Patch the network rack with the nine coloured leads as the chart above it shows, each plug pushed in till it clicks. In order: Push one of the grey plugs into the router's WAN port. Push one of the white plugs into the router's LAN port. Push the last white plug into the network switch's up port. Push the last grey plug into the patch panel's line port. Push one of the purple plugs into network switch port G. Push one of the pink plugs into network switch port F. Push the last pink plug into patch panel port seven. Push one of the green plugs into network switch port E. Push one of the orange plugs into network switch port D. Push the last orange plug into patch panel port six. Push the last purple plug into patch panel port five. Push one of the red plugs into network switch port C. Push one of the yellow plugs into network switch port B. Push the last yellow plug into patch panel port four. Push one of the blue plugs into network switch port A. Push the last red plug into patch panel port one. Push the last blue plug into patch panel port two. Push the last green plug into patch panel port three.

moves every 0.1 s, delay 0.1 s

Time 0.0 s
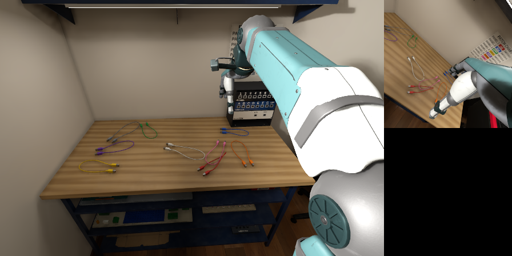C534 R528565385499600500494500600096t515488623i521606624m504606625e540539272 E497533

hold
Rm500498500
Ri498500500m500481499
Ri496500500m500456485
Ri495500500m501445462
Rm502459456
Ri498500500m502482469
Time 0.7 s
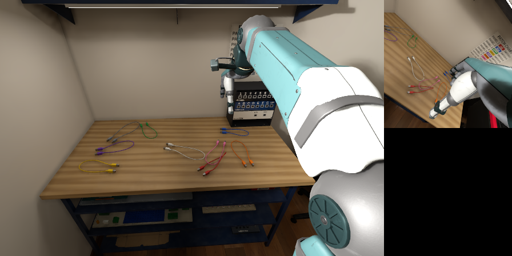C534 R528565385499600500494500600076t515488623i517605624m505553599e540539272 E497533

Rm501496487
Rm500499494
Rm500500495
R500498500
R500493500e500493500
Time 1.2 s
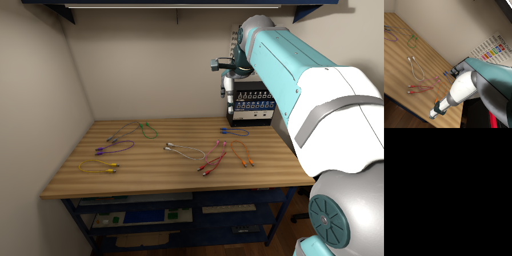C534 R528565385499600500494500600072t515488623i516605624m506544575e540539272 E497533

R500486500e500484500
R500479500e500479500
R500474500e500479501
R500475500e500479501
R500478500e500479501
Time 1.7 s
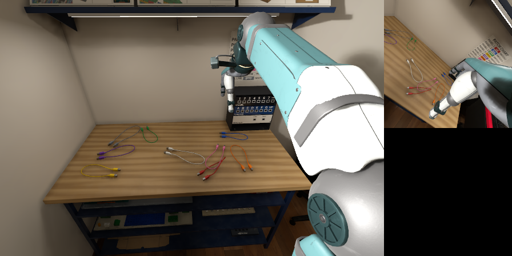C534 R528563385499600500494500600072t515488623i516605624m506544574e540541272 E497533

R500479500e500479500
R500479500e500479500
R500480500e500479500
R500480500e500479500
R500479500e500479500
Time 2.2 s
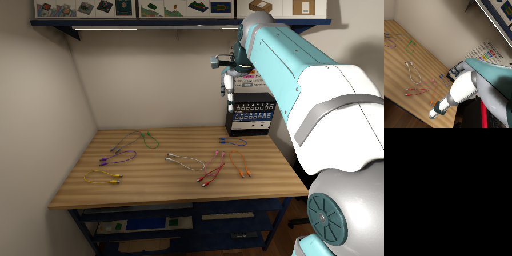C534 R528563385499600500494500600072t515488623i516605624m506544574e540541272 E497533

R500479500e500479500
R501482500e500479499
R501489500e500482498
R500495500e500490498
hold
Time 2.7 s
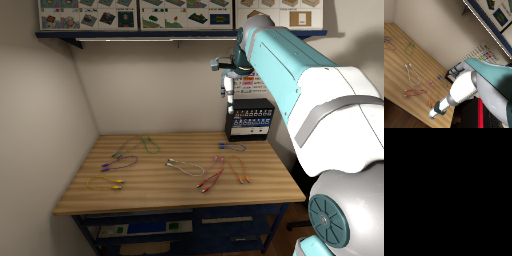C534 R528565385499600500494500600072t515488623i516605624m506544574e540540272 E497533

hold
hold
hold
R501513500503500500500t500511501i500489501
R502529500506500500500
R503545500509500501500t500514501i500487501
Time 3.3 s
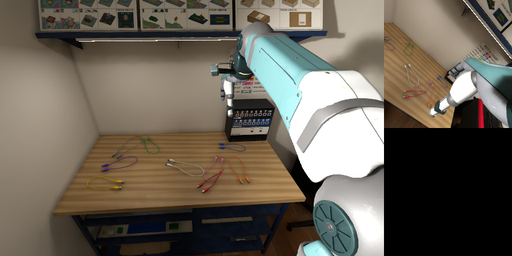C534 R528569385499600503494497600062t515494624i516598625m506544574e540539270 E497533

R503557501512501501500t500512500i500487500
R503564501513501501500t500513500i500487500
R503565500514500500500t500512500i500488500
R504564500514500500500t500512500i500488500
R504564501513501501500t500510500i500488500
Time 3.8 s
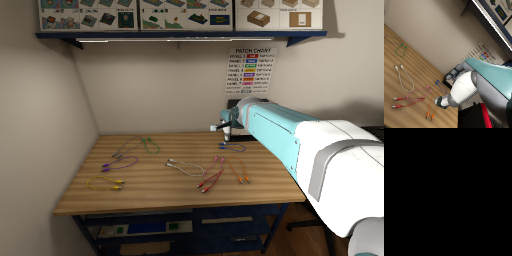C534 R529601387498597526495474596034t515513624i516579625m506544574e541539260 E497533

R503565501513501501500t500509500i500490500
R503564501513500500500t500509500i500495500
R503558501513500500500t500501499i500496499
R503552502511501500500t501512497i501485496m500500498
R502540501509501500500t500503499i500496499m500500501
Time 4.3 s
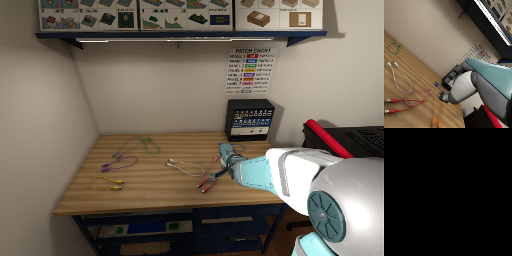C534 R531635388498588548496452588016t515524624i516567625m506543574e540540273 E497533

R502528500507500500500t501513497i501490497m500500498
R501514500t500497501i499508502m500500501
Rt500502500i500499500m500500499
R500500500t499493502i499508502m500500502
Rm500500501
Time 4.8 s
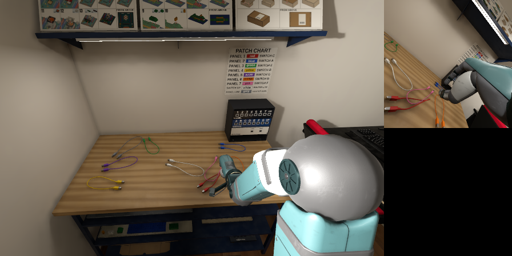C534 R532645388498584554496446584007t516531623i516562624m506543573e540543287 E497533

B500500501
B501500507
B502500520
B504500534
R499500500 B505500547
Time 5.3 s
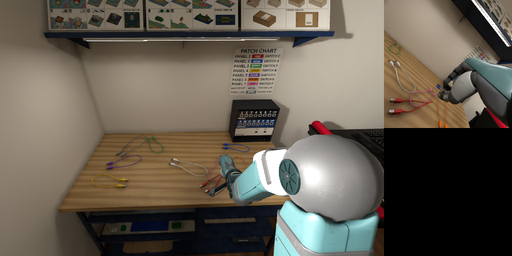C534 R531645388498584554496446584014t515526624i516567625m506543574e540543287 E497533

B506500557
R499500500 B507500565
B508500570
B508501572
B508501572
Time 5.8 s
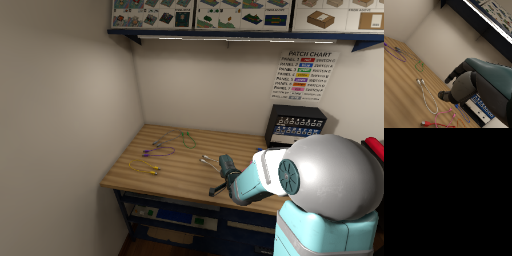C534 R531645388498584554496446584014t515526624i516567625m506543574e541543286 E497533

B507501569
B507500563
B506500555
B505500544
B503500531
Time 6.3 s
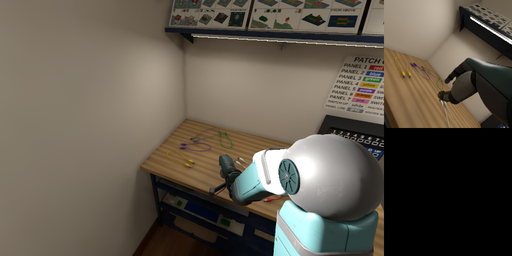C534 R531645388498584554496446584014t515526624i516567625m506543574e540543287 E497533

R501499500 B502500517
B503500505
R501500500 B510500499
B521500498
B533500499
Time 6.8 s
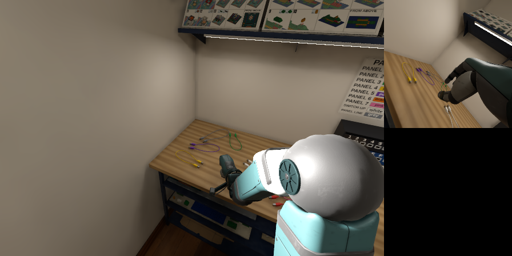C534 R532645389498584554496445584014t515526624i516567625m506543574e540543286 E497533

B544500499
B552500499
B558500499
B562500499
B564500498
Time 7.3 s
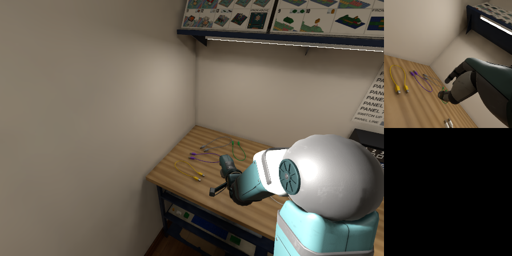C534 R532645388498584554496446584014t515526624i516567625m506543574e540543284 E497533

B563500498
B560500498
B555500499
B548500499
B538500499
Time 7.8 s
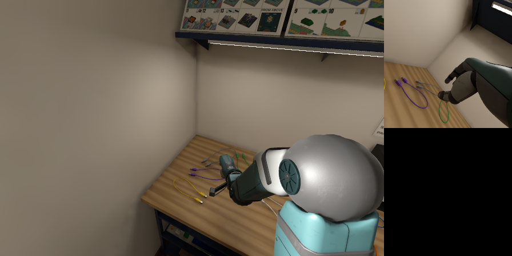C534 R532645388498584554496446584014t515526624i516567625m506543574e540543284 E497533

B526500499
B514500500
B505500498
B501500489
B501500475
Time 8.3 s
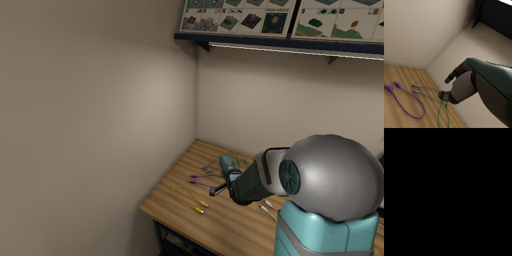C534 R532645388498584554496446584014t515526624i516567625m506543574e540543287 E497533

R501500501 B503500460
B504500449
R501500500 B505500439
B506500432
R501500500500500501500 B506500428
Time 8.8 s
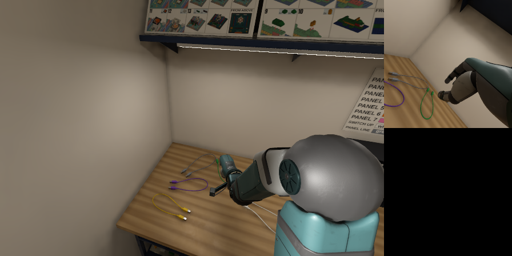C534 R532645388498584554496446584014t515526624i516567625m506543574e539543287 E497533

B506500427
R501500500500500500500 B506500429
B505500433
B505500439
B505500449
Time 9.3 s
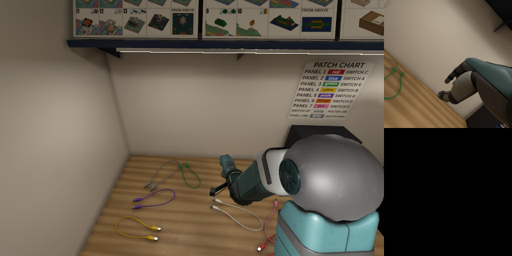C534 R532645388498584554497446584014t515526624i516567625m506543574e539543286 E497533

R500500500 B504500461
R499500500 B502500475
B501500489
R499499499
hold
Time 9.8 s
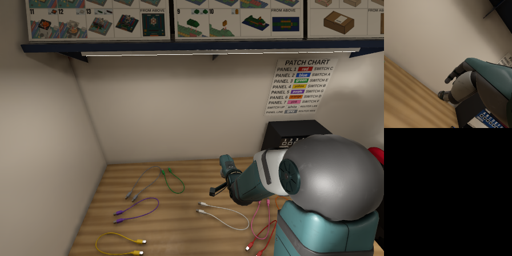C534 R532645388498584554497446584014t515526624i516567625m506543574e540543287 E497533

R500500500
hold
hold
E496505
E482524
E464547
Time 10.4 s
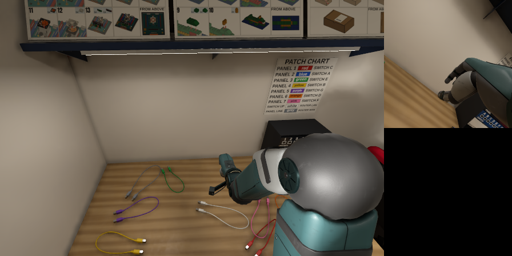C535 R530645389497584554496446584014t515526624i516567625m506543574e539543287 E496534

E454561
E460553
hold
hold
hold
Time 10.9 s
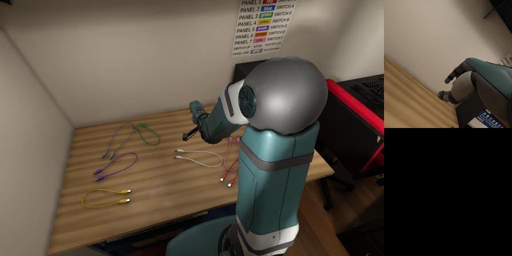C549 R499639394487584553480446582014t515526624i516567625m506543574e527537296 E486548

hold
hold
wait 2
R512501506502503501500
R524502513505506501500
R537502520508509501500
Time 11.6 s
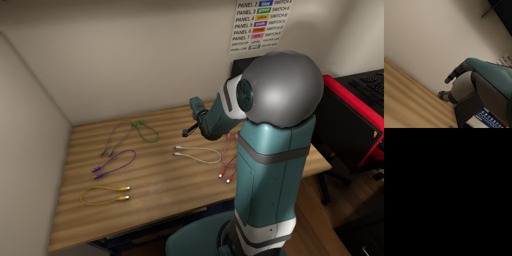C549 R502639396488583555483444581014t515526624i516567625m506543574e527537297 E485549

R549503525510511501500
R554504526511512501500
R556504525511512501500
R558504523512512500500
R559504521512512499500
